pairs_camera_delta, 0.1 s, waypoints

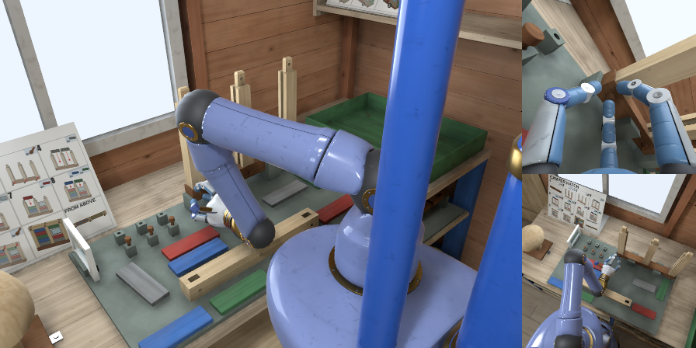R -163 60 1170, -63 -28 72, 61 -75 24, 24, tips 0 -20 147, 17 10 146, -17 10 146. Base. Camera 1519, -3 -85 -53

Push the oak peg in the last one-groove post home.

position x=+10 y=+5 z=-6 rotation rx=-1.1 ry=+1.2 rz=-1.9 grip=+24 thumb thumb_x=+0 thumb_y=-14 thumb_z=+0 index index_x=+12 index_y=+7 index_z=+0 middle middle_x=-13 middle_y=+8 middle_z=+0 | base forward=+0 left=+0 turn_left=+0.0
